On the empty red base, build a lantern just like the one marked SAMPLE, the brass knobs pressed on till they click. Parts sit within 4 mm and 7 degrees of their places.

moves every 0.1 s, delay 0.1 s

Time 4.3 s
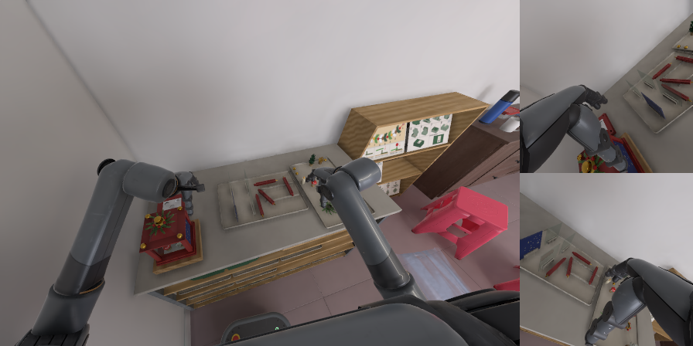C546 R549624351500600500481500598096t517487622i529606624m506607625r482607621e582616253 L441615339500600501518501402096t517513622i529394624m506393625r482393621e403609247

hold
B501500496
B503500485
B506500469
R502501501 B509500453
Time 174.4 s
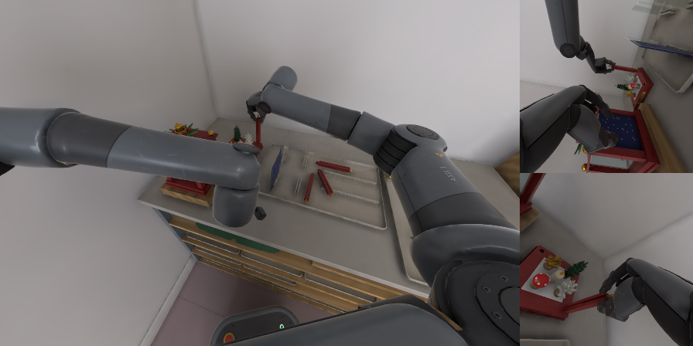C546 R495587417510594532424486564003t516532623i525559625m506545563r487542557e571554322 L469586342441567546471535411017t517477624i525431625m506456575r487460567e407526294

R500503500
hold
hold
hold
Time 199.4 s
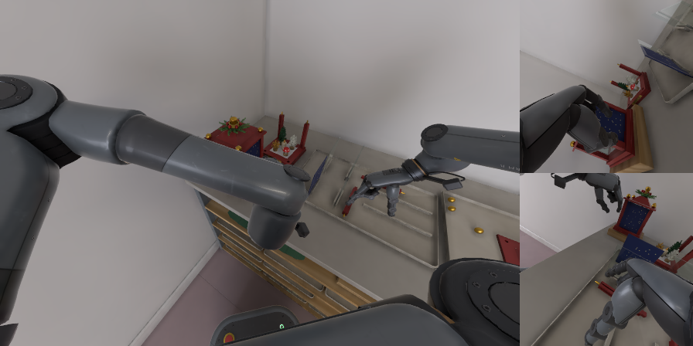C546 R582612328491595470409504542071t517487622i529605624m506544575r487540567e617523258 L500591337468576556466546418017t517477624i525431625m506456575r487460567e426526302

hold
R497505502
R494511504
R494513504
R496513502
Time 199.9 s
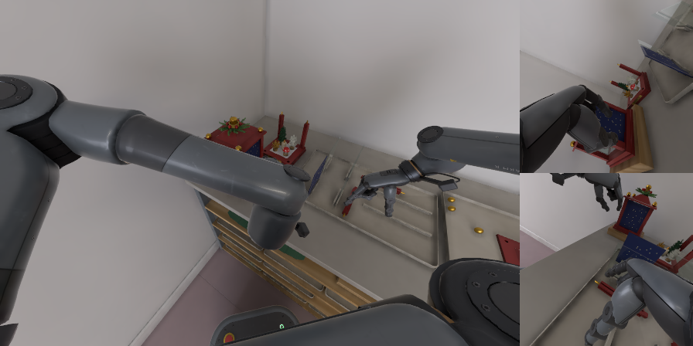C546 R580614329491595470409504542071t517487622i529605624m506544575r487540567e618524260 L500591337468576556466546418017t517477624i525431625m506456575r487460567e426526302

R498512500
R499511500
R500510500
R500509500
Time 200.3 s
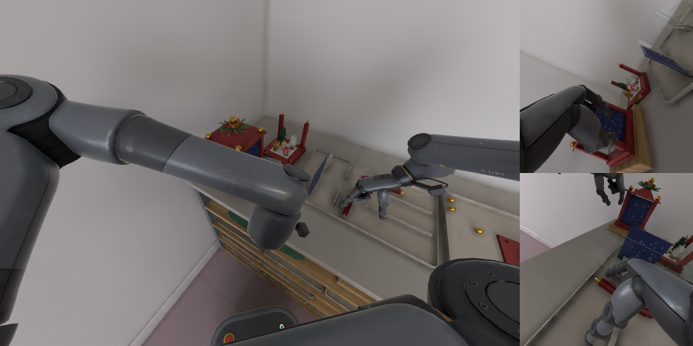C546 R579619329491595470409504542071t517487622i529605624m506544575r487540567e618525263 L500591337468576556466546418017t517477624i525431625m506456575r487460567e426526302

R500505500
hold
hold
Rt500503501i500498501
R499500500
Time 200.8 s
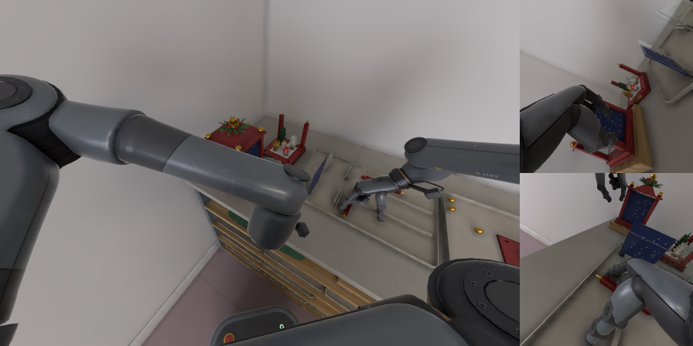C546 R579622329491595470409504542071t517487622i529605624m506544575r487540567e618526264 L500591337468576556466546418017t517477624i525431625m506456575r487460567e426526302

Rt500504501i500495501
R499500499i500494502
Rt499505501i499491502m500500498r500501498
Rt499502501i500502500m500500501r500501500
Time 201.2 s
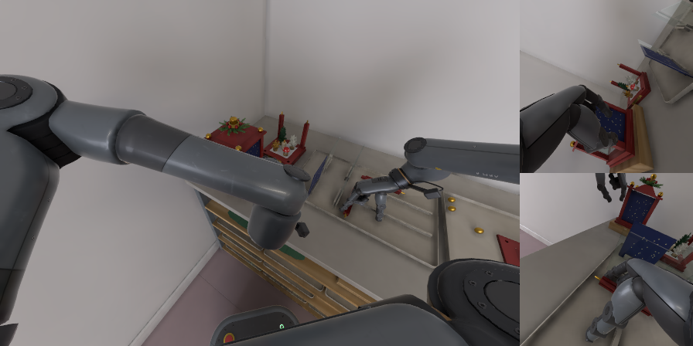C546 R579622329491595470409504542064t517491623i528599626m506544575r487540567e618526264 L500591337468576556466546418017t517477624i525431625m506456575r487460567e426526301

Rt499503501i500502499m500500501
Rt500503501m500500501r500500501
R499499500t501508501i500496501m500500498r500500499
Rt501500500i500501500m500500499r500499500
